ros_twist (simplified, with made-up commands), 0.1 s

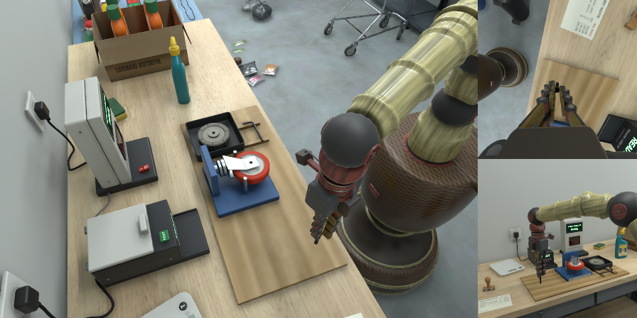R 635 246 117, 0 1 -100, 95 30 0, 8. Camera 890 508 754, -19 -61 -77, -94 33 -3

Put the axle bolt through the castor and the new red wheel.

twist: {linear: {x: 0.026, y: -0.096, z: 0.179}, angular: {x: -0.01, y: -0.04, z: 0.35}}
gripper: {position: 0.000}
